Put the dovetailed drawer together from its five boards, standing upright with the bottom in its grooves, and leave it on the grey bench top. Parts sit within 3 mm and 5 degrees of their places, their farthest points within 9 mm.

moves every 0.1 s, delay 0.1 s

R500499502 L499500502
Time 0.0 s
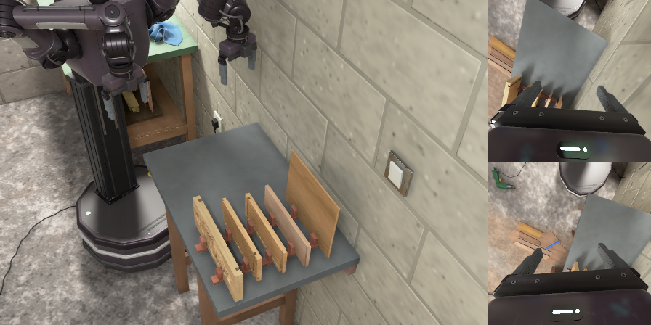C543 R414745573500600500571500571110e339674583 L495737606500600500571500571110e455677672

R500497502 L499498502
R499493501e503494500 L499494502e500496497
R499487501e503487499 L499487502e502489498
R500481502e503481499 L500481503e501483497
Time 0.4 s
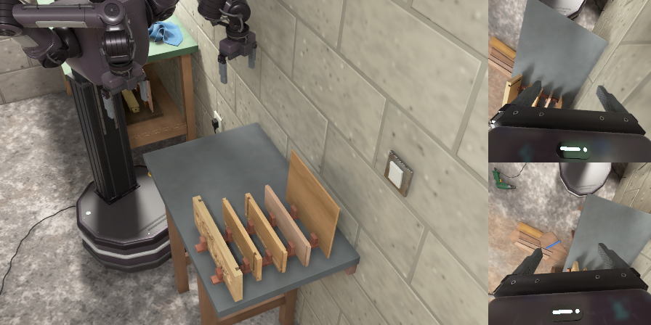C543 R414743573500600500571500571110e339673583 L495735606500600500571500571110e455676672

R500476502e504478501 L500477503e498481495
R500472502e504476502 L499473502e497481495
R499473501e504477502 L499474502e498481496
R499477501e504479500 L499478502e499481496
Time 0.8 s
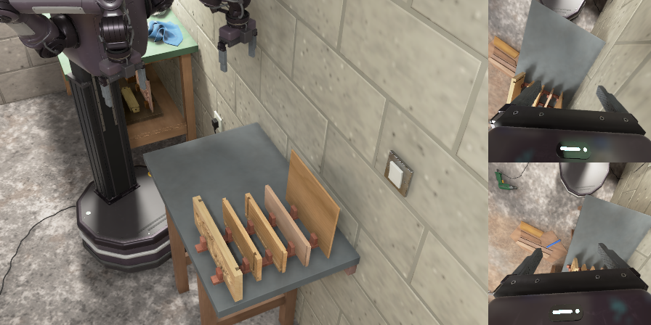C543 R414732573500600500571500571110e339663584 L496724606501600499571500571110e454666672

R500478502e504479500 L499478502e499481497
R500478502e504479500 L499479502e499481496
R499477502e503478500 L499478502e499481497
R499477502e503478500 L499477502e499481497
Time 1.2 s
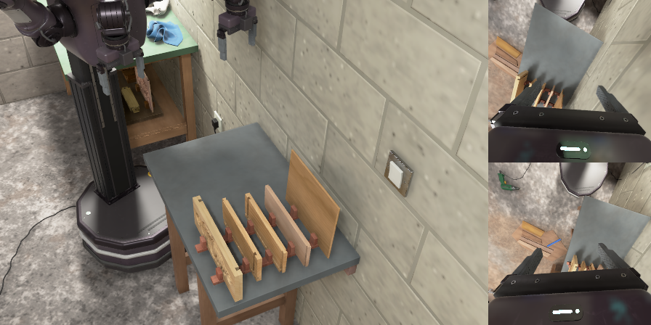C543 R414722573500600500571500571110e339653584 L495714606501600500571500571110e454656672

R500477501e504478500 L499477502e499481497
R500478501e504479500 L499478503e500481497
R500478502e504479500 L500478503e500481497
R499478502e503479499 L500479502e500482496
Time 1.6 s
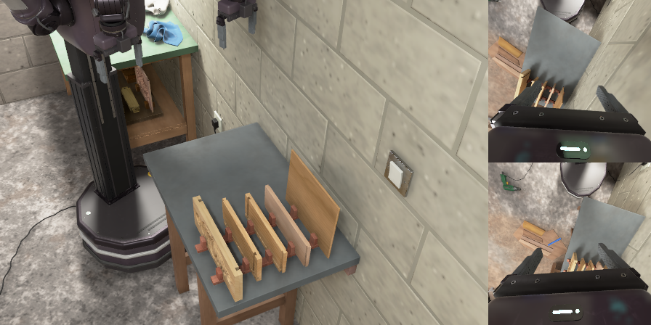C543 R414712573500600500571500571110e339643584 L495704606501600500571500571110e454646672

R499482502e503480498 L499483502e501482497
R500488502e503485498 L499489502e503486499
R500494501 L499495503
L500499503
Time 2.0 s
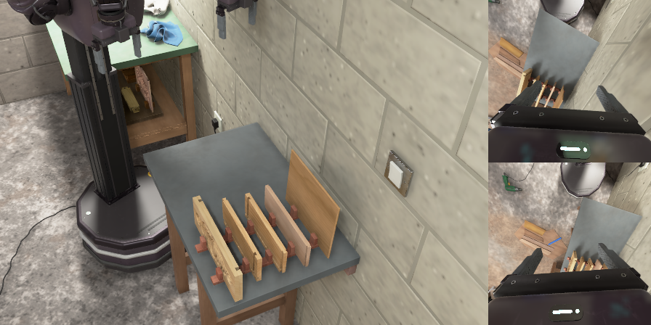C543 R414705573500600500571500571110e339635583 L495697606500600500571500571110e455637672

hold
hold
hold
hold
B500498503
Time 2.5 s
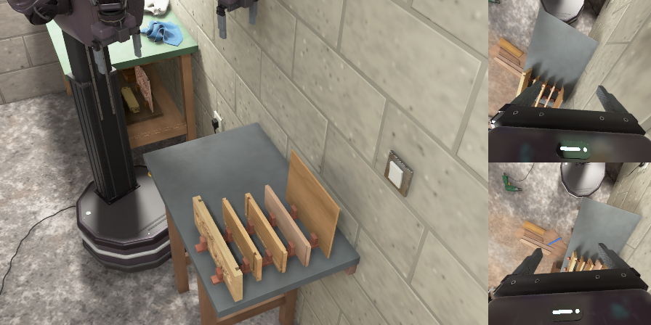C543 R414705573500600500571500571110e339635583 L496697606500600500571500571110e455637672

B500494509
B501488516
B502482523
B502477530
